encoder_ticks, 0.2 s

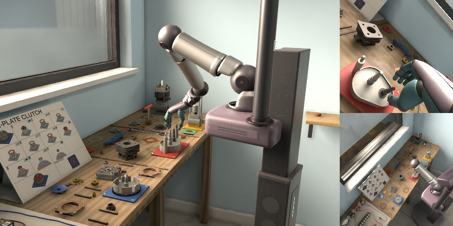R joints -8 65 -50 114 -63 -69 43, 481 -147 110, 6 0 -100, 92 39 5, 35, tips 15 22 124, 21 72 125, 4 72 125, -13 73 121, -27 75 110. Torso joints 814. Base. Camera -424 1196 618, 55 -79 -26, -82 -57 1
1958,2788,1479,3339,1333,1264,2538,35,15,22,124,21,72,125,4,72,125,-13,73,121,-27,75,110,814,0,0,2048

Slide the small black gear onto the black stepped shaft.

1905,2732,1459,3400,1336,1275,2538,36,15,22,124,21,72,125,4,72,125,-13,73,121,-27,75,110,813,0,0,2048
